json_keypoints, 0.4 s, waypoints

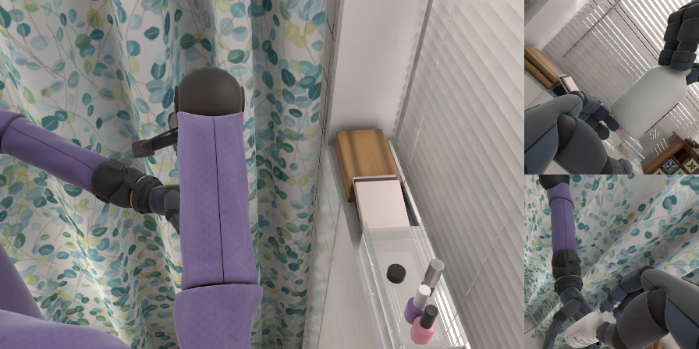R 426 -255 257, 1 0 -100, 51 86 0, 11, tips 16 26 105, 26 52 106, 7 53 106. L 418 -273 141, -37 -93 0, -93 37 -1, 37, tips 17 -14 105, 26 -67 107, 7 -67 107. Camera 101 -669 752, 53 46 -71, 65 -76 0
{"right": {"points": [424.8, -254.4, 377.4, 418.2, -267.9, 257.3, 433.8, -241.5, 257.4], "thumb": [16.3, 26.3, 105.2], "index": [26.3, 52.5, 106.4], "middle": [7.2, 52.5, 106.4]}, "left": {"points": [462.8, -161.5, 142.0, 391.8, -262.4, 141.0, 445.2, -283.6, 141.8], "thumb": [17.0, -14.0, 105.4], "index": [26.3, -67.0, 106.5], "middle": [7.2, -67.0, 106.5]}}

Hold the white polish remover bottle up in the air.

{"right": {"points": [428.7, -251.1, 357.4, 424.8, -260.0, 237.4, 434.9, -242.8, 237.4], "thumb": [19.4, 52.4, 94.2], "index": [26.3, 34.4, 97.3], "middle": [7.2, 41.5, 101.4]}, "left": {"points": [463.1, -161.0, 142.0, 391.9, -261.9, 141.1, 445.7, -283.3, 141.9], "thumb": [16.9, -13.2, 105.6], "index": [26.3, -67.3, 106.8], "middle": [7.2, -67.3, 106.8]}}
